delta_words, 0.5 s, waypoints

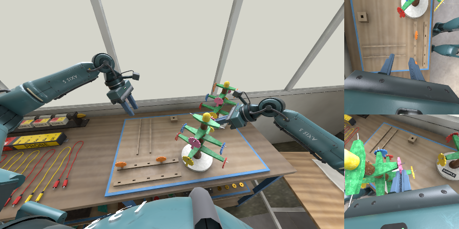R 209 371 393, -57 71 41, 59 2 81, 3. L -177 317 414, 30 95 -3, -11 0 -99, 40. Base. Camera 617, 0 64 77, 100 0 0

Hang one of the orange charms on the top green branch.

R right 28 up 21 near 18 tipaway 0 open 13 L right 33 down 73 near 36 tipnear 1 ccw 6 tipright 10 close 5 B500500500
